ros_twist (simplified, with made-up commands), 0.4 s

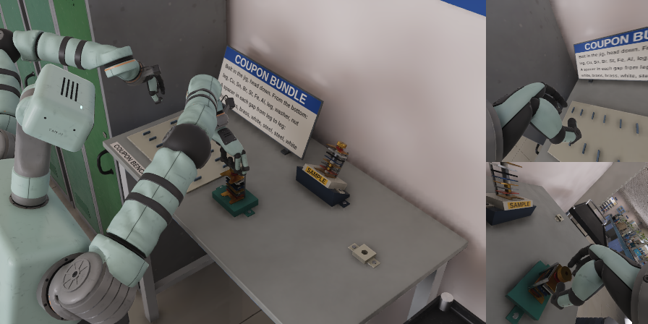R 576 2 95, -1 -2 -100, 1 -100 2, 21, tips 14 16 91, 14 63 92, 5 37 62. L 566 313 155, 29 -24 -93, -64 -77 0, 15, tips 14 -20 91, 14 -58 92, 5 -37 62. Base. Camera -45 -854 937, 48 63 -61, 80 -60 0

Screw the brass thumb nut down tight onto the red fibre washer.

right_twist: {linear: {x: 0.000, y: -0.034, z: 0.098}, angular: {x: 0.01, y: -0.12, z: 0.20}}
right_gripper: {position: 0.021}
right_thumb: {thumb_x: 0.000, thumb_y: 0.000, thumb_z: 0.000}
right_index: {index_x: 0.000, index_y: 0.000, index_z: 0.000}
right_middle: {middle_x: 0.000, middle_y: 0.000, middle_z: 0.000}
left_twist: {linear: {x: 0.000, y: 0.001, z: 0.000}, angular: {x: 0.00, y: 0.00, z: 0.00}}
left_gripper: {position: 0.015}
left_thumb: {thumb_x: 0.000, thumb_y: 0.000, thumb_z: 0.000}
left_index: {index_x: 0.000, index_y: 0.000, index_z: 0.000}
left_middle: {middle_x: 0.000, middle_y: 0.000, middle_z: 0.000}
cmd_vel: {linear: {x: 0.000, y: 0.000}, angular: {z: 0.000}}
